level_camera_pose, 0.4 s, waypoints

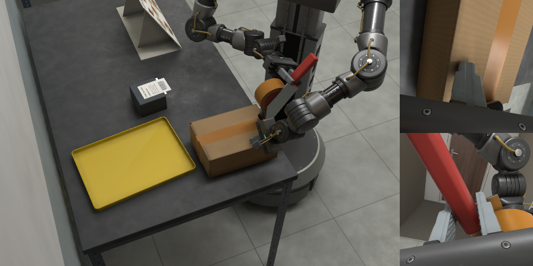R 294 1113 1151, 39 -8 -92, -84 -44 -32, 27. L 162 1279 1035, -44 78 44, -27 -58 77, 0. Base. Camera 1397, -1 77 64, 100 2 0
R574778538539492408416456468027 L540820509456578544473442577000 B500500500

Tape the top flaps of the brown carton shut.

R575779538539492408425440473000 L541822509457579543473443577000
